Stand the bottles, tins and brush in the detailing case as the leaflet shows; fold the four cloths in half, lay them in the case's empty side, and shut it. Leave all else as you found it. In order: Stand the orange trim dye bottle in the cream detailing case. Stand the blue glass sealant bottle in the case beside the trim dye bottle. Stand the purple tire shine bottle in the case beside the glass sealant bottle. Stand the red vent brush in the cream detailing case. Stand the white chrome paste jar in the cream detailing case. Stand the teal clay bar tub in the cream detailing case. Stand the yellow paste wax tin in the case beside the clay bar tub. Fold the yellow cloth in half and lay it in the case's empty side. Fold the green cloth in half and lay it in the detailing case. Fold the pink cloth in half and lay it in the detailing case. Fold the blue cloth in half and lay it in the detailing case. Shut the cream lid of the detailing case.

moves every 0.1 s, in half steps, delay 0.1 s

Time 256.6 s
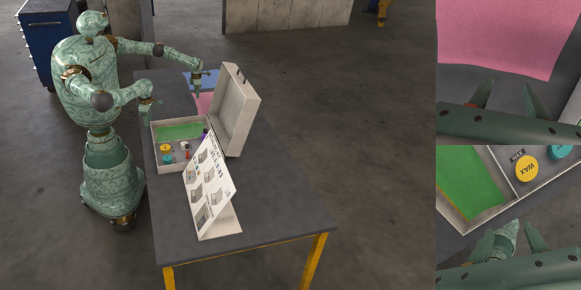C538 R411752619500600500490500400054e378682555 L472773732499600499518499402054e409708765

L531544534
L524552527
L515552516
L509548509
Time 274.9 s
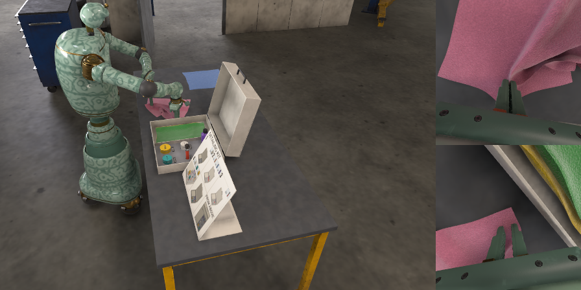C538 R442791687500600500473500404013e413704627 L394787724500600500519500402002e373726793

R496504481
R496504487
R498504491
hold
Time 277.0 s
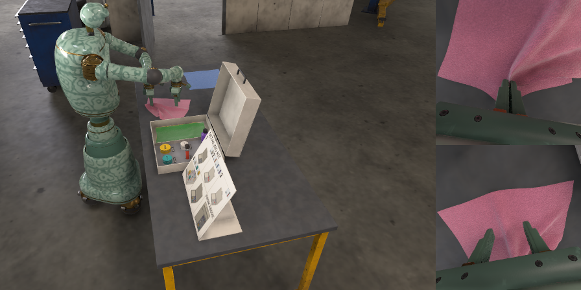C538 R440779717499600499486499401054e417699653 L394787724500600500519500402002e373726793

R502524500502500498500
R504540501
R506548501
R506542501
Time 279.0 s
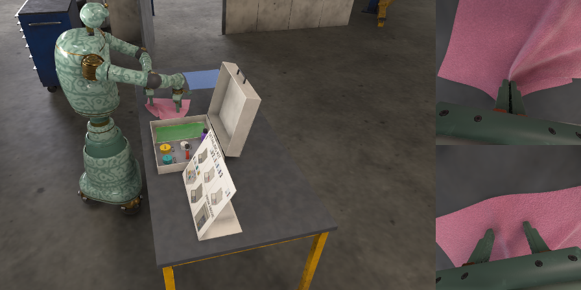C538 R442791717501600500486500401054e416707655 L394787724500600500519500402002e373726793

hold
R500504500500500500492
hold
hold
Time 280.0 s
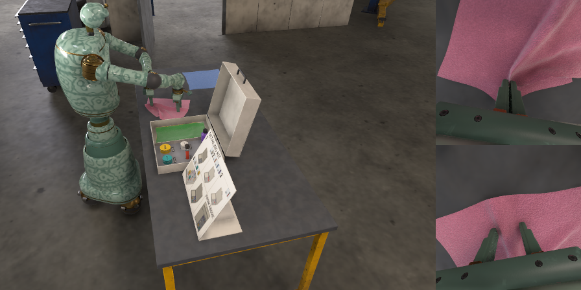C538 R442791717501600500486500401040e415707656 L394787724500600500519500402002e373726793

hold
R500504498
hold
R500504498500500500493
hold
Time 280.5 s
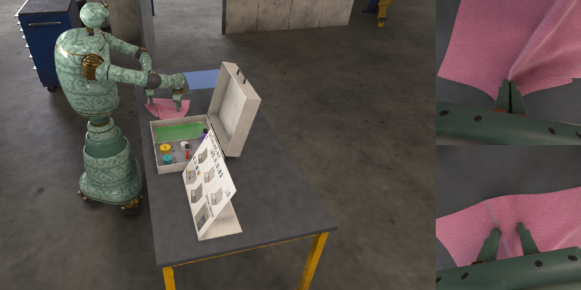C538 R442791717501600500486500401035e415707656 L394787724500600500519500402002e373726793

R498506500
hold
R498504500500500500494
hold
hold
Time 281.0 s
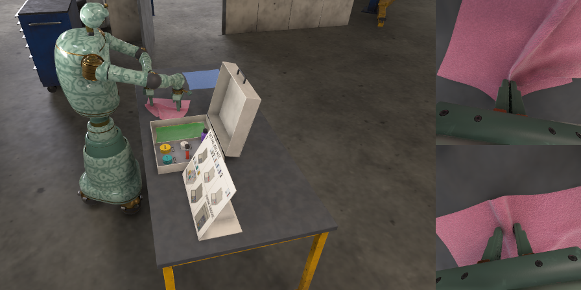C538 R442791717501600500486500401023e416707655 L394787724500600500519500402002e373726793

R500506500
R500506500500500500493
hold
R498504498
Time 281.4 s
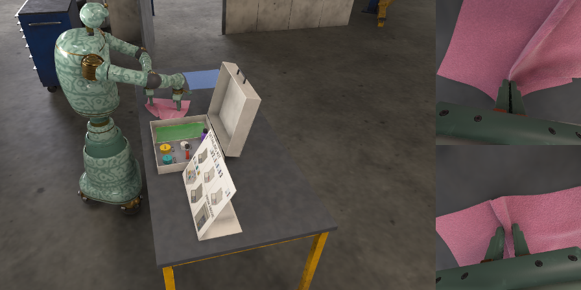C538 R442791717501600500486500401017e415707656 L394787724500600500519500402002e373726793

hold
R498504500500500500494
R498506500
hold
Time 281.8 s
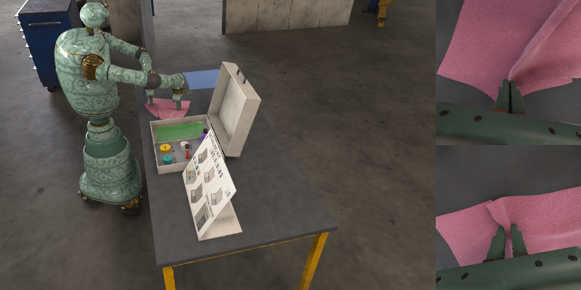C538 R442791717501600500486501401013e416707655 L394787724500600500519500402002e373726793

hold
R500504500500500500495
hold
hold
hold
R498506500500500500496
hold
hold
R498504500
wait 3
R500502500 L500496500
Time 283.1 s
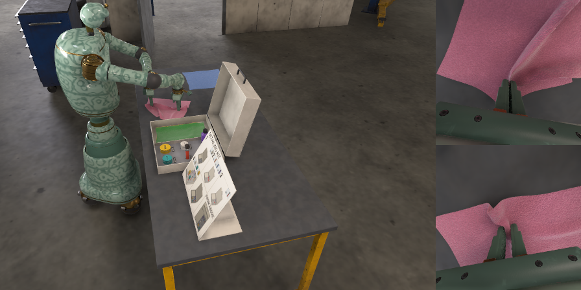C538 R442791717501600500486500401011e416707655 L394787724500600500519500402002e373726793

R500496500 L500494500500502500500
R498488500 L500490500500504500500
R498480500500500502500 L500486500500506500500
R498472500500498502500 L498480500500506500500
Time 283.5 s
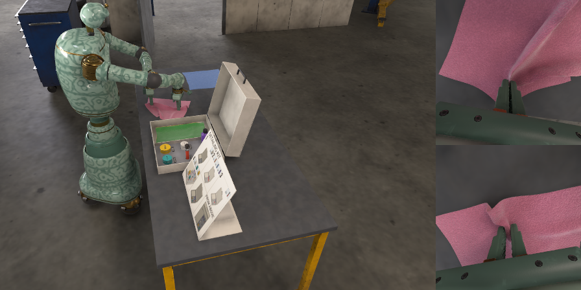C538 R442789717500600500486500401011e416706655 L395785724500600500516500401002e374724793

R500470502 L498480500500506500500
R500470502 L498480500500506500500
R498476500 L498482500500506500500
R500482500500498502500 L498488500
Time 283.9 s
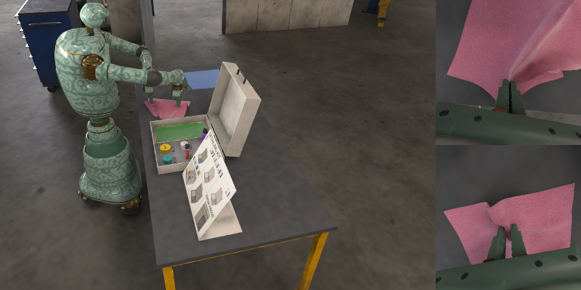C538 R442783717500600500487500401011e417702654 L394781724500600500512500401002e375722794

R500488500 L500492500500502500500
R500494500500500500500 L500496500500502500500
R498498500
hold
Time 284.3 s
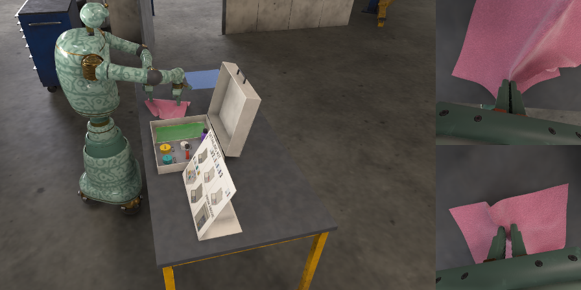C538 R442782717499600500487500401011e417701654 L394780724500600500511500401002e375721794

hold
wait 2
R500494500 L500496498
R500490500500498500500 L500490498
R502480500 L501478496
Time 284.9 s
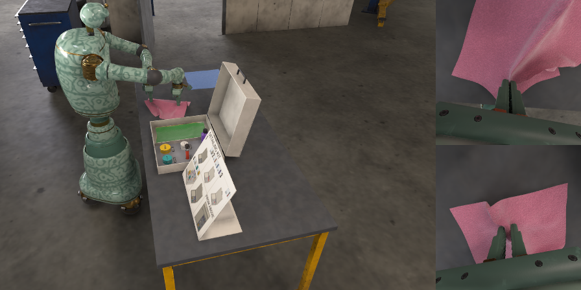C538 R442781717499600500488500401011e417701654 L395779724500600500511500401002e376721793

R502470500500496500500 L501470494500502500500
R504460501500496500500 L502460492
R504454501500496500500 L502454490500502500500
R506450501500494500500 L504448489
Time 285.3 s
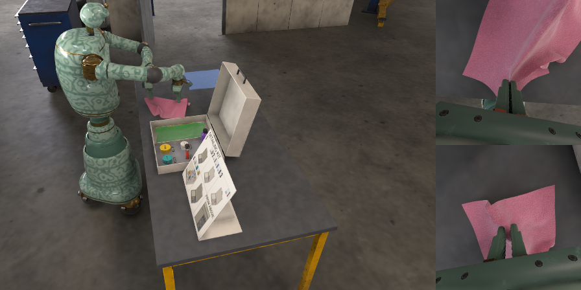C538 R443774717500600500490500401011e417697653 L395773723500600500510500400002e378717793

R506450501500494500500 L505448487500502502500
R506450499500494500500 L505450485e515470487
R507450497500494500500 L507452483500502500500
R508452491498494500500 L510454482
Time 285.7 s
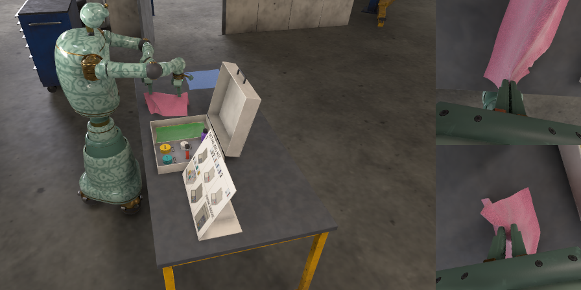C538 R444764718500600500494500400011e418691652 L396762720500600500509500400002e381709791

R510454490500494500500 L511456478500502500500
R511458486500494500500 L511460474
R514462482 L512462470
R515464476500496500500 L515466466
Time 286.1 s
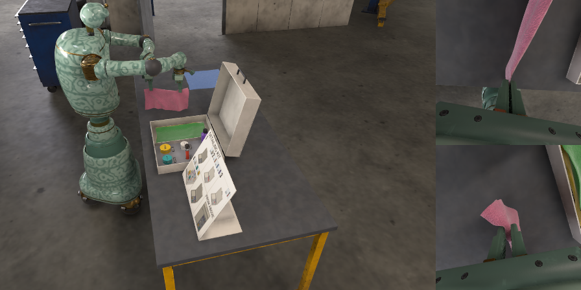C538 R447754715500600500499500400011e418684650 L399752714500600500508500400002e385700785

R518466473500494500500 L515470464
R518468469500494500500 L516472460e510484461
R519470465500496500500 L518472459e508488457
R519472463500496500500 L519474457
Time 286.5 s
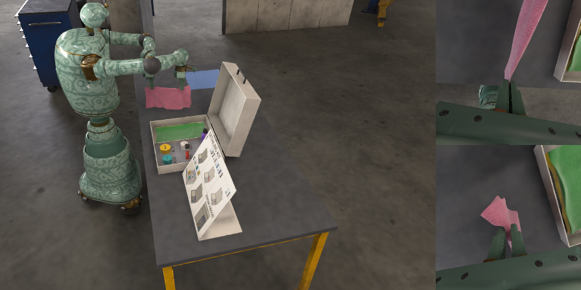C538 R451747708500600500503500400011e418679645 L403746706499600500508500400002e387696776

R521474463498496500500 L519476457
R521474463498496500500 L519476457
R519476463500496500500 L518476459
R517480467500496500500 L517480465
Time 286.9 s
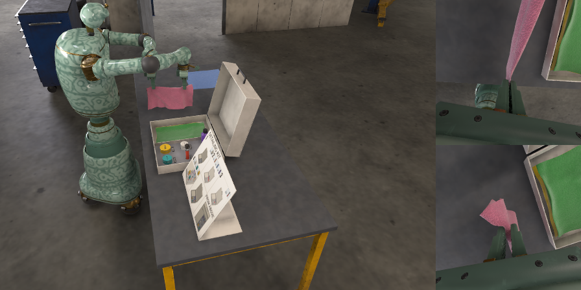C538 R455742701500600500505500400011e417677641 L407742698499600500508500400002e388693769

R513482474 L514484470
R509488483500498500500 L508490479
R506492491 L504494489
L501496496
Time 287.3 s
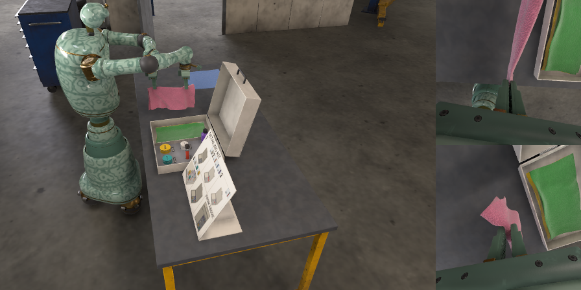C538 R458739696500600500507500400011e416675637 L410739692500600500508500400002e388690761

R500498498
hold
R498498500
hold
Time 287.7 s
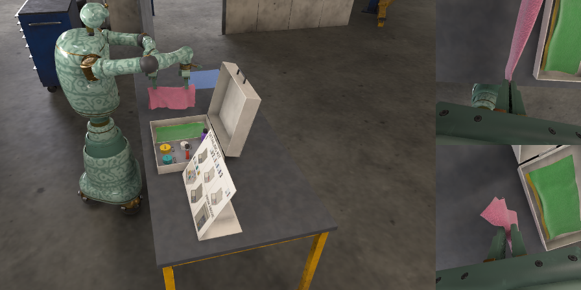C538 R458739696500600500507500400011e416675637 L410739692500600500508500400002e388690761

hold
hold
hold
hold
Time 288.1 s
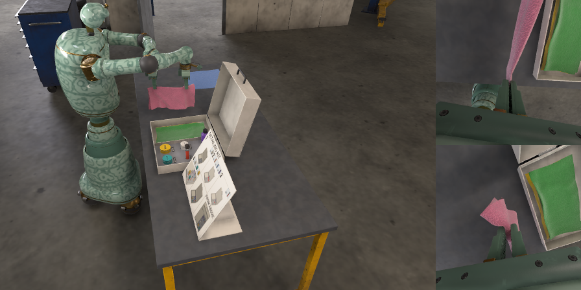C538 R458739696500600500507500400011e416675637 L410739692500600500508500400002e388690761

hold
hold
hold
hold
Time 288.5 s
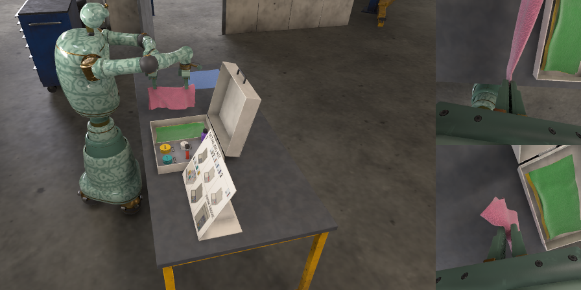C538 R458739696500600500507500400011e416675637 L410739692500600500508500400002e388690761

hold
hold
hold
hold
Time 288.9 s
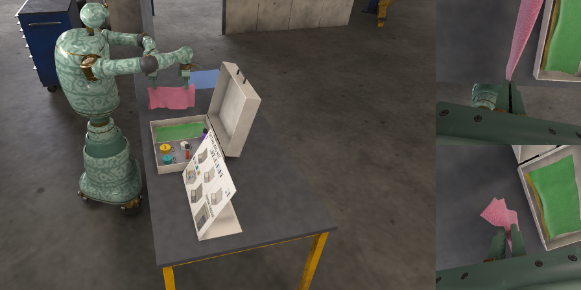C538 R458739696500600500507500400011e416675637 L410739692500600500508500400002e388690761

B500498501
B499493502
B499486504
B498478506
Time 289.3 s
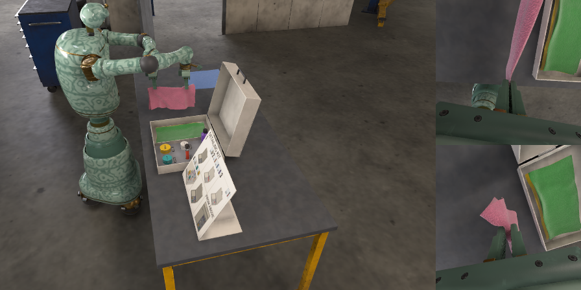C538 R458739695500600500508500400011e417675636 L410739691500600500508500400002e388690760

B498471508
B498466510
B497461511
B497456512
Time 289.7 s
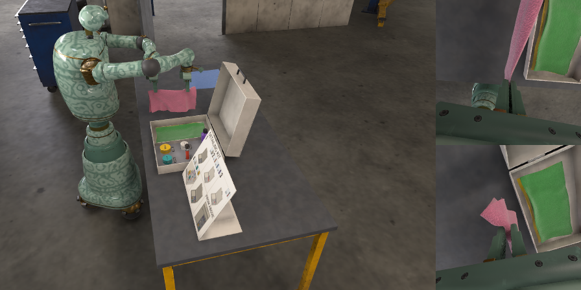C538 R461739685500600500511500401011e421675624 L413739680500600500511500401002e389690747

B497451513
B497448514
B496446515
B496446516
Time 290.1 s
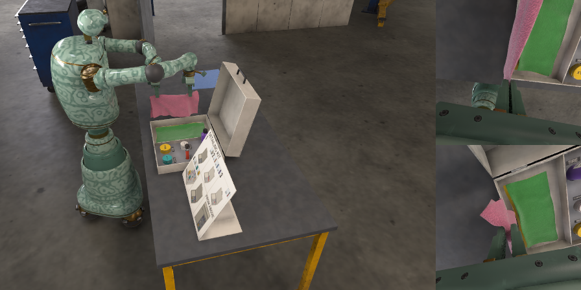C538 R466739669500600500515500401011e429675608 L418739662500600500515500401002e392690729

B496445516
B496445516
B496446515
B497449514
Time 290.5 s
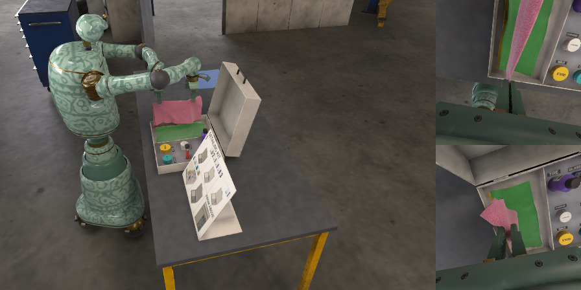C538 R471739656500600500519500402011e435675595 L424739647500600500519500402002e394690715

B497452513
B497456512
B497460511
B498466510
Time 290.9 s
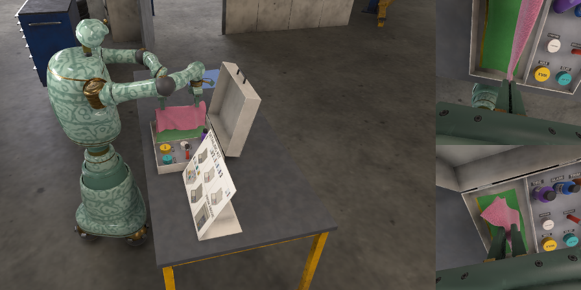C538 R477739641500600500523500403011e445675577 L430739630500600500523500403002e398690694

B498472508
B498479506
B499486504
B500492502
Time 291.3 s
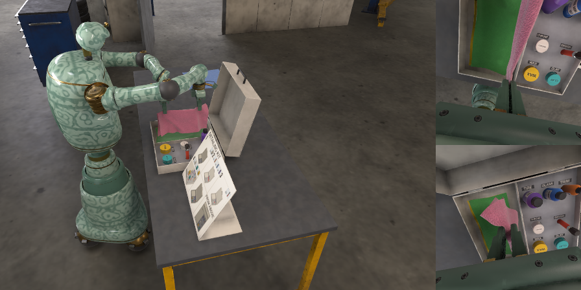C538 R480739635500600500525500403011e449675570 L433739623500600500525500403002e400690687

hold
hold
hold
hold
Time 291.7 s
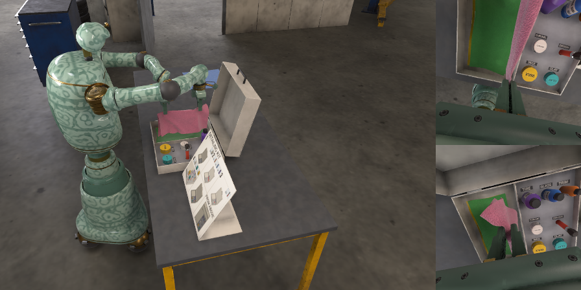C538 R480739635500600500525500403011e449675569 L433739623500600500525500403002e400690686

hold
hold
hold
hold
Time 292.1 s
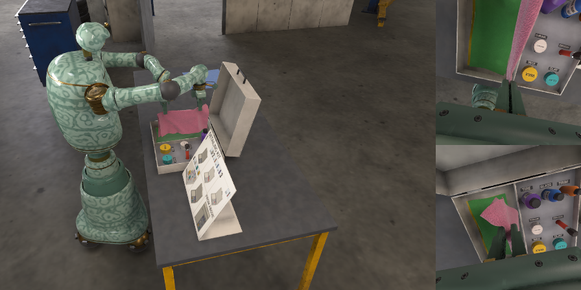C538 R480739634500600500525500403011e449675569 L433739623500600500525500403002e400690686

hold
hold
hold
hold
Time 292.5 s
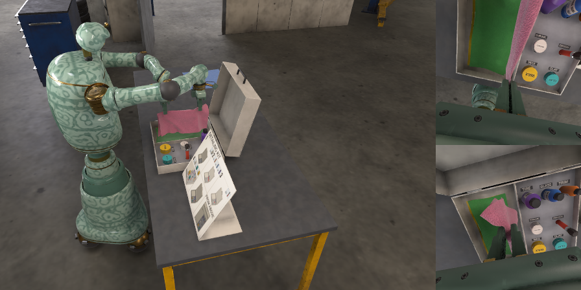C538 R480739634500600500525500403011e449675569 L433739623500600500525500403002e400690686

hold
hold
hold
hold
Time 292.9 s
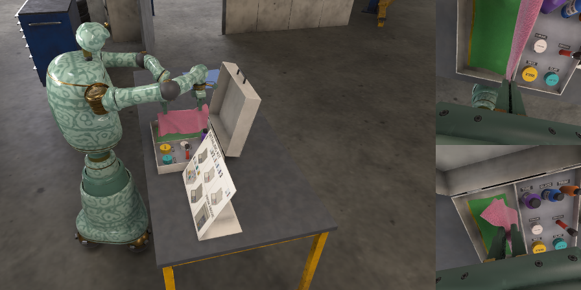C538 R480739634500600500525500403011e449675569 L433739623500600500525500403002e400690686

hold
hold
hold
hold
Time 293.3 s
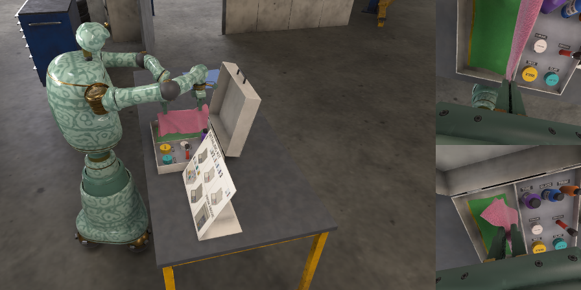C538 R480739634500600500525500403011e449675569 L433739623500600500525500403002e400690686

hold
hold
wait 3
R498504499 L498504499
R498510499 L500510500
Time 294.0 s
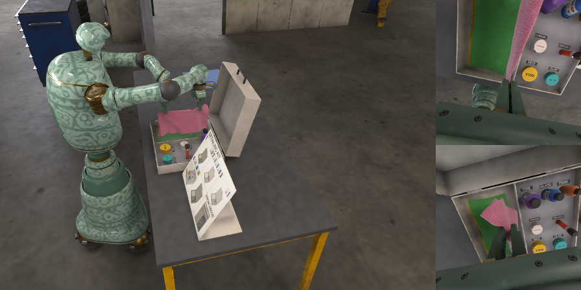C538 R480739634500600500525500403011e449675569 L433739623500600500525500403002e400690686

R500522500 L500522500
R501530498 L500532500
R500540496 L499540497
R500544496 L500544496
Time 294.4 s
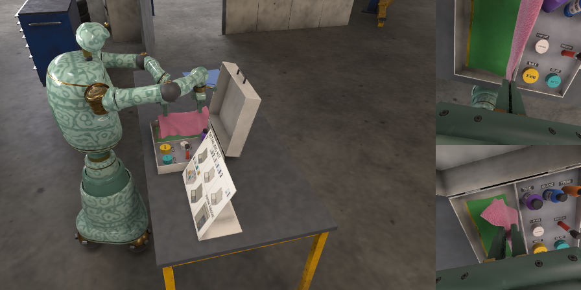C538 R480744634500600500525500403011e450678569 L434745623500600500525500403002e400695686

R499544497 L500546496
R499540502 L500544500
R497538514 L498540512
R493536523 L493536523
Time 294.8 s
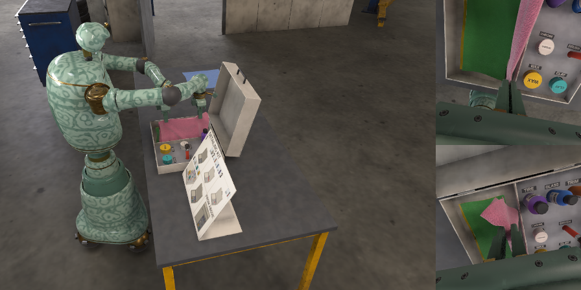C538 R480753634500600500525500403011e450682570 L434753622500600500525500403002e399699685

R490534532 L490534531e490532531
R491530535 L491532535
R490530537 L491532535
R491530535 L491530535
